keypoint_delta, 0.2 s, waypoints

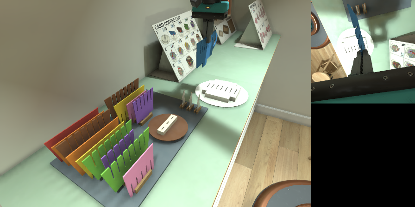R 177 208 696, 0 100 0, -84 0 55, 2. Camera 462, -3 57 82, 100 5 0

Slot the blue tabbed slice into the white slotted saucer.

R568507516499500504506501499
